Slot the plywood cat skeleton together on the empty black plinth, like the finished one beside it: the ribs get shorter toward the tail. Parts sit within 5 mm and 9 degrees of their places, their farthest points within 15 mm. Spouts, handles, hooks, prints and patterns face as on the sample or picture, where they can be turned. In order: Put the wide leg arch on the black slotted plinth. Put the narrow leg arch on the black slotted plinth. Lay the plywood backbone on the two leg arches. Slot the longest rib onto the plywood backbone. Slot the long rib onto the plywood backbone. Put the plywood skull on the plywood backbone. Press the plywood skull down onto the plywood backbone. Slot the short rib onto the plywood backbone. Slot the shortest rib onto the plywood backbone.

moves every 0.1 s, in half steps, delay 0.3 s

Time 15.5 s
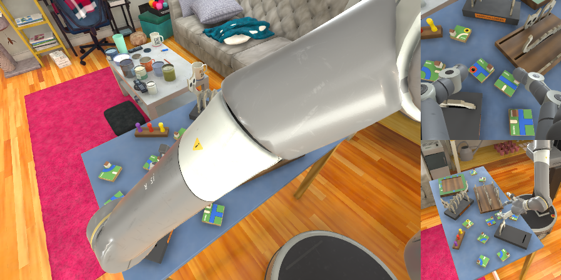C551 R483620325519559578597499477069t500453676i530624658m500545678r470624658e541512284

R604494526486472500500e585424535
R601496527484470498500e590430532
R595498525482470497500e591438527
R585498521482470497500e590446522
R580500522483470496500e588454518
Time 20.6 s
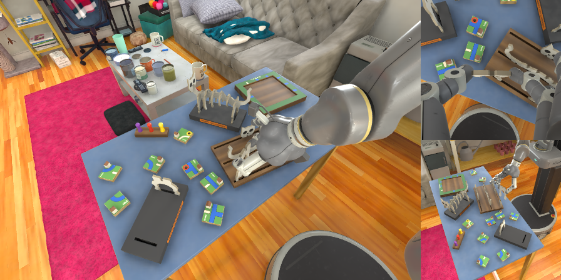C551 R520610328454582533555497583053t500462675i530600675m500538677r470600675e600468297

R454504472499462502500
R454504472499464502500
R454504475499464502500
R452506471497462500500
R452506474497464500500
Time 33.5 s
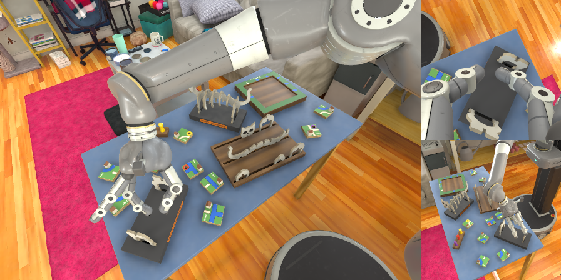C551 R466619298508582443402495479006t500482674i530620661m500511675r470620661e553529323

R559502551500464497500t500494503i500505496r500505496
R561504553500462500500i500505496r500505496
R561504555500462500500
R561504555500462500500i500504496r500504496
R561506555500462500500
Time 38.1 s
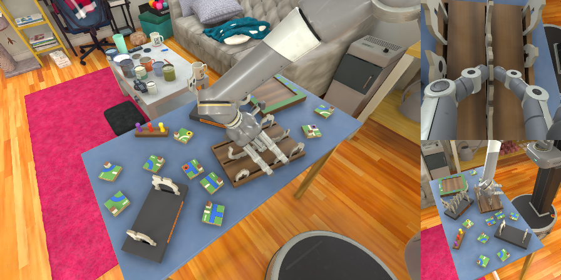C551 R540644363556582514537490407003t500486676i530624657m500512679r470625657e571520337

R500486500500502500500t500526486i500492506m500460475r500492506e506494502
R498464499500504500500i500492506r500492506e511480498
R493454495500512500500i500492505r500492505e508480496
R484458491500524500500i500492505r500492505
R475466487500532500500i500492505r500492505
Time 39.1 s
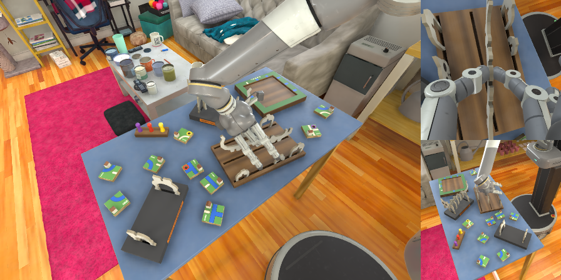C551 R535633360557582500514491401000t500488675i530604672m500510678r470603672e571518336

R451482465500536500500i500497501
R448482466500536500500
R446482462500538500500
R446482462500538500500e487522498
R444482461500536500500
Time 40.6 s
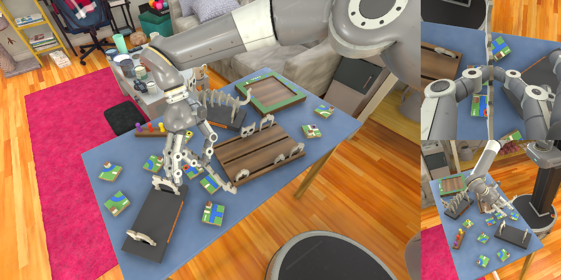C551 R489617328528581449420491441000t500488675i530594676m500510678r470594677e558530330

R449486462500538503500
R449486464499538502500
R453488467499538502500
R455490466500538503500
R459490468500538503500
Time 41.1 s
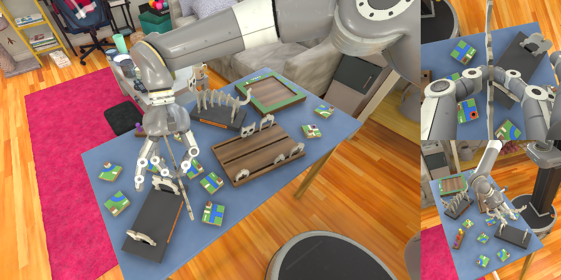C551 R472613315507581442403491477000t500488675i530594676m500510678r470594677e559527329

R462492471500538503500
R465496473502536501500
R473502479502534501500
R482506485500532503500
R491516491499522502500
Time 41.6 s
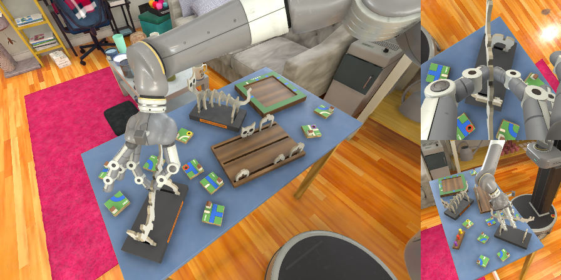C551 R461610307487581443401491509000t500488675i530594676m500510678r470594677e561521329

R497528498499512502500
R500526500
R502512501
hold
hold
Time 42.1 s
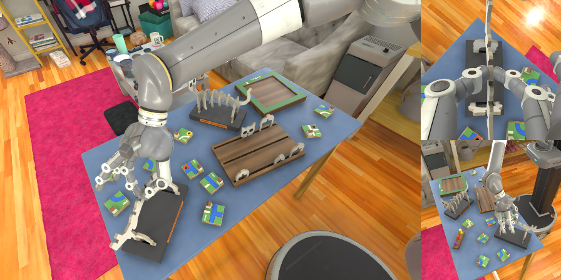C551 R456614303474581448406491532000t500488675i530594676m500510678r470594677e563518329

hold
R503500500503500502500
R504504501504500505500
R504506501502500504500
R502510501
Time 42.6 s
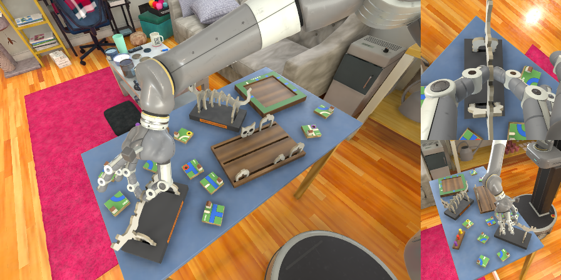C551 R456616303473581449406489533000t500488675i530594676m500510678r470594677e564518329

R500510500
R500510500
R500510500
R500510500
R500508500
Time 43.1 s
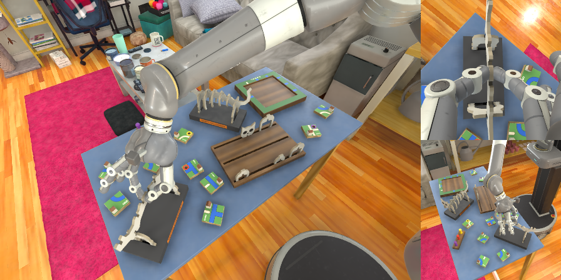C551 R456618303472581449406488533000t500488675i530594676m500510678r470594677e564518330

R502510501502500501500
R500512500
R500510500
R500512500
R500516500
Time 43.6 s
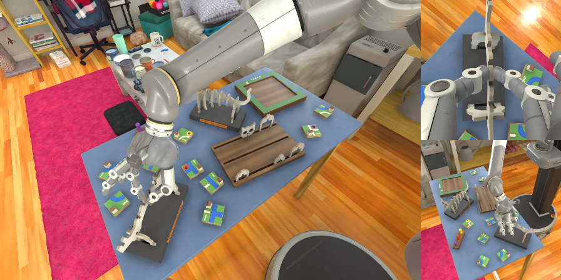C551 R456621303471582450406487532000t500488675i530594676m500510678r470594677e564519330

R500516500
R500514500
R500512500
R502512501
R500512500
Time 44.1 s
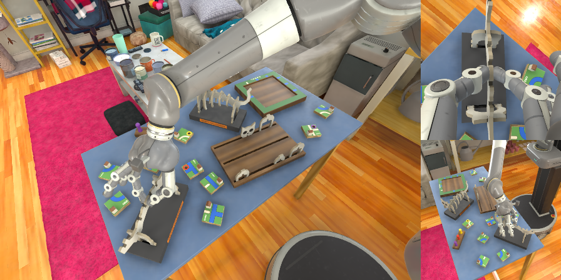C551 R456623303471581450406487532000t500488675i530594676m500510678r470594677e563521330

R501514498
R500500500
R500500500
hold
hold
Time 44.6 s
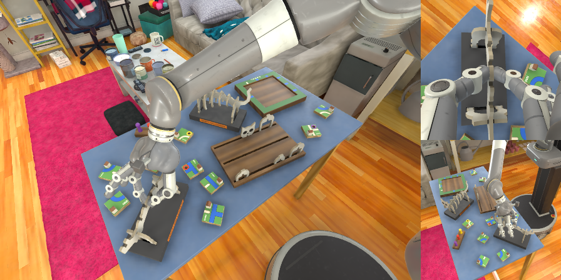C551 R456625303471581450406487533000t500488675i530594676m500510678r470594677e563522331

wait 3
R502502501
R502502504
hold
Rt500519491m500468482
Rt500507497m500488495
Rt500499500m500501500
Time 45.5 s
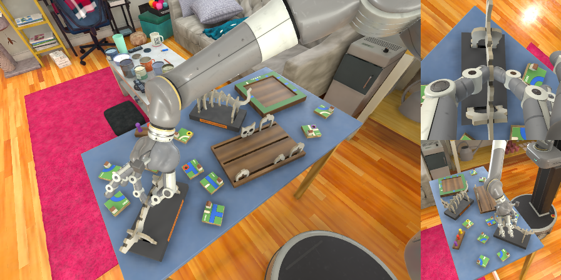C551 R456625304471582450406487532000t500488675i530594676m500510678r470594677e563522331

Rt500498500m500502500
Rt500497500m500503500
Rt500497500
hold
R500498500t500499500i500502499m500501500r500502499
R500494500t500497500i500515492m500505500r500516492
R500478500t500492501i500520489m500508500r500517491
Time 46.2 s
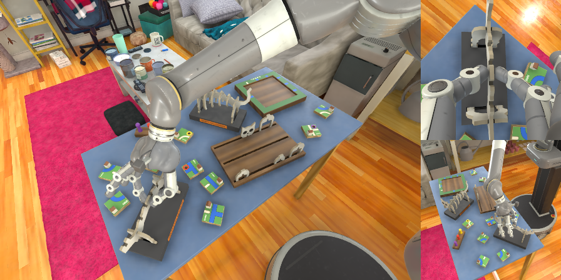C551 R456625304471582450406487532007t500484675i530594676m500514678r470594677e563522331

R502460501500502500500i500517490m500508500r500516490
R508446506497512500500i500515490r500513490
R516446512497522500500i500512491r500513490
R527458521496530499500t500498500i500509492r500511492
R535472527496534499500i500505495r500507495
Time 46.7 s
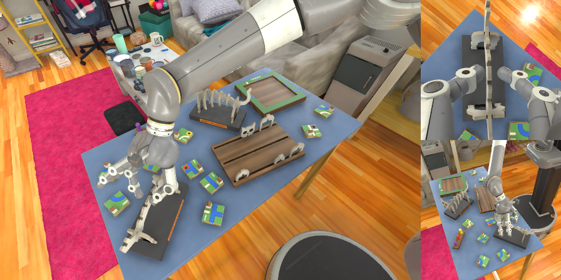C551 R456619304470581450407487534021t500477676i530613666m500521678r470611667e564519330

R542484534494536501500
R547488538496536502500r500501499
R552492541496536502500
R553494542496536502500i500501500
R555498546496536502500r500502498
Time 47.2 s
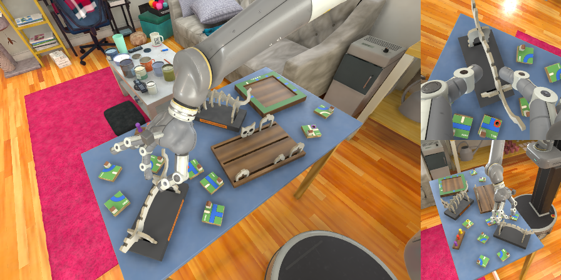C551 R465610312455579459422488562025t500475676i530624657m500523678r470624658e578504332

R557500548496536502500
R560500550496536502500
R562500551496536502500
R562502551496536502500r500503497
R562504551498536503500
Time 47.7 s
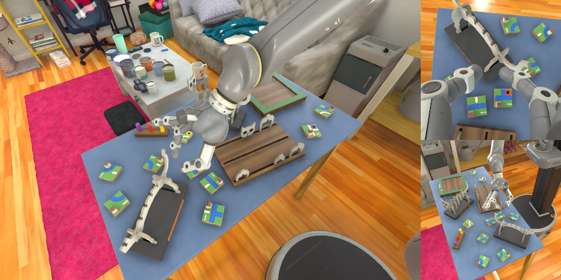C551 R480609325441577475449489586025t500475676i530625656m500523678r470623659e595494333

R564504552498536503500
R564504555498536503500
R562504554499536504500
R562506554499536504500
R564506555498536503500
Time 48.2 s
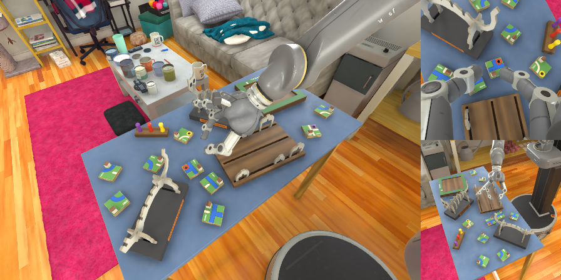C551 R499610342433574497486491599025t500475676i530625657m500523678r470622659e616490335

R562506554498536503500
R562508551499536504500
R562508551501536506500
R561510553501538506500
R559510551499538504500
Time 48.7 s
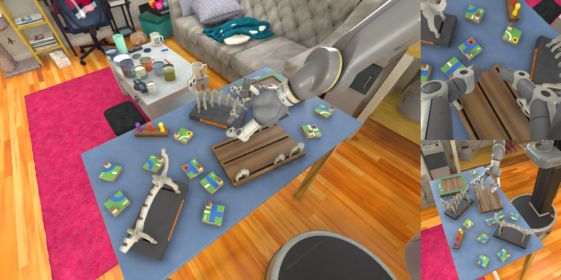C551 R517611357433572520521493597025t500475676i530625657m500523678r470622659e632491336

R556510549500536503500
R556510549502536504500
R553510547502538504500
R551512546502538504500
R547514541503536502500
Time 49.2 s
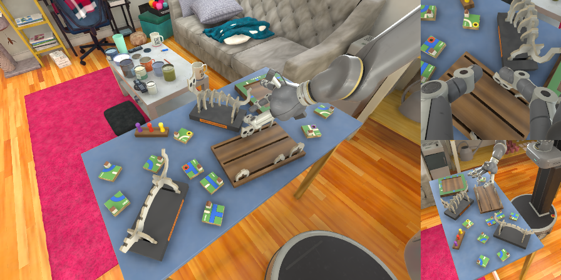C551 R534614372441569543554494584025t500475676i530625657m500523678r470622659e643495338

R544516538503538502500
R541520536502538504500
R533526533502536504500
R526532526503534502500
R519538518503530500500
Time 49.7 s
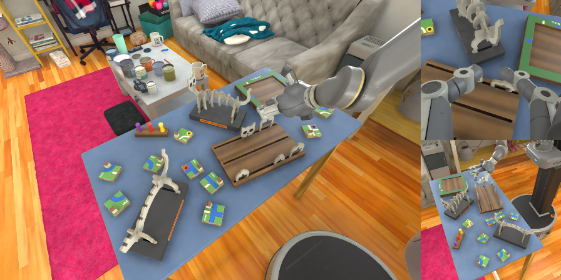C551 R546617383456566561579495562025t500475676i530625657m500523678r470622659e644498340

R509542509503520500500e474548533
R503542502502512501500e484548530
R500524500e490528518
R500508500
hold
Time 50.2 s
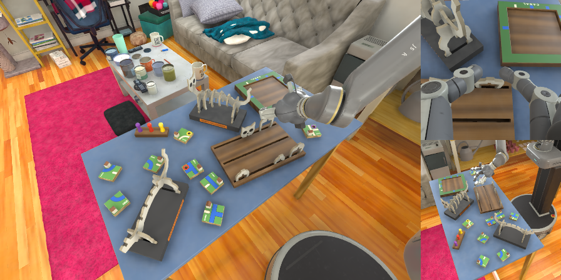C551 R552628388472564572592497539025t500475676i530625657m500523678r470622659e638511350

hold
R499510502
R502520501500500497500
R502522501
R500520500
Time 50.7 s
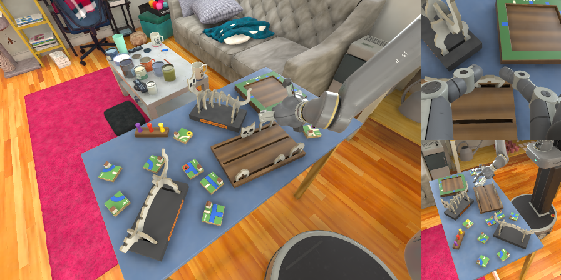C551 R552630389473564572592496538025t500475676i530625657m500523678r470622659e637513351

hold
hold
R501500498
Rt500505500m500495500r500502498
hold
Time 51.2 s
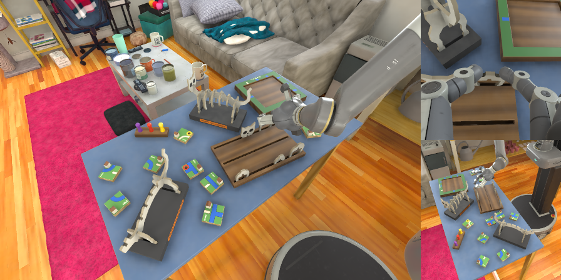C551 R553634389473564572592495538025t500475676i530625657m500523678r470622659e636516353

Rt500505500m500495500
Rt500505500m500495500r500503497
Rt500505500m500499500
Rt500506500
Rt500506499
Rt500506499
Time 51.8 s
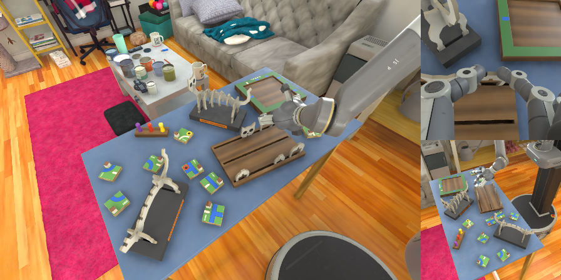C551 R553634389473564572592495538016t500479676i530625657m500519679r470621660e636516352

Rt500506499
Rt500506499
Rt500501500m500496499
Rt500503498i500499501m500491497r500503497
Rt500506497i500495504m500486495r500499501
Rt500508496i500491508m500485494r500495504
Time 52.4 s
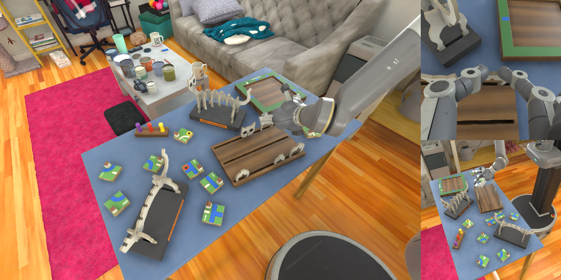C551 R553634389473564572592496538012t500486676i530625657m500521679r470621660e636516352

R499488502m500486495r500492506
R499466502t500507497i500492506m500489496r500492506
R497438500500496500500t500504499i500492506m500493498r500493505e515444469
R493414503500494500500t500503499i500495504m500494498e519424452
R483402503500488500500t500504499i500496503m500493498r500498501e518412439
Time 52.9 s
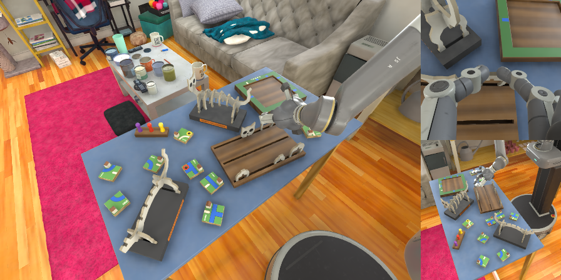C551 R553632389473565572592496538010t500486676i530617664m500519678r470614666e636515352

R468400500500478500500i500500499
R456408496500472500500i500503498m500494498
R445420491500466500500t500505498i500501499m500492498r500499501
R434434483500462500500i500496502m500491497r500497502
R431446476499462502500t500506497i500497502m500490496r500495503e504476473
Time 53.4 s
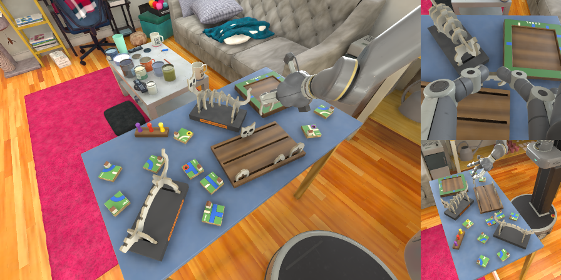C551 R547608389464564568587496550011t500485676i530610669m500519678r470609669e640495338

R432456472499462502500t500507497i500501500m500489496r500497502e502486484
R431464466500462500500t500508497i500504497m500488496r500496502
R430468460502462501500i500502498m500487496r500496502
R428470457500462503500i500498501
R429474455499462502500i500494503r500496502
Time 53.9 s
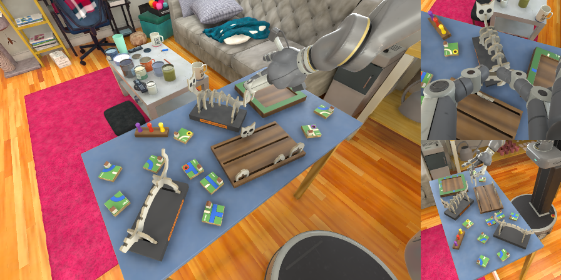C551 R527591381442565549561496579010t500485676i530608670m500519678r470605672e639482326

R429478452499462502500i500493504r500496502
R426480448499462502500
R429480448500462500500t500507497i500494503m500489496r500496501
R432482447500462500500t500508497m500488495r500497501
R431484442500462500500t500506498m500491497r500497501
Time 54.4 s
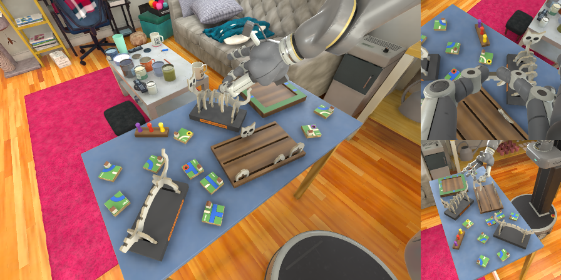C551 R506584367427564525529496596010t500485676i530602673m500519679r470599675e632481325

R431486442499464502500i500497501m500490496
R434488441499464502500i500497501m500491497
R435488440500462500500t500505498i500500499m500493497r500502499
R436490438500462500500i500503498m500494498r500504498
R437492436500462500500t500504498i500507497r500507497
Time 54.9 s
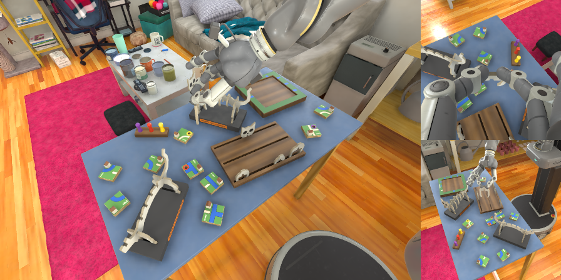C551 R487580350423564498493496600010t500485676i530596676m500519678r470595676e619482327

R442494437500464500500i500508497r500508496
R444496436498464499500i500507497r500507496
R446498435497464500500i500504498
R447500436499462502500
R452504437500462500500
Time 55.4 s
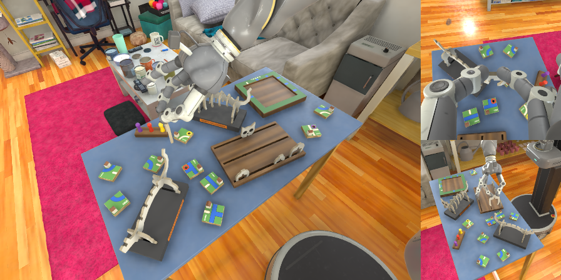C551 R470578332430565470458496591011t500485676i530604672m500519679r470603672e604488331

R457508436500464500500i500501499r500501499
R460512435499464502500
R465518439499464502500i500501499r500501500
R468524441500464500500
R475534441500464500500
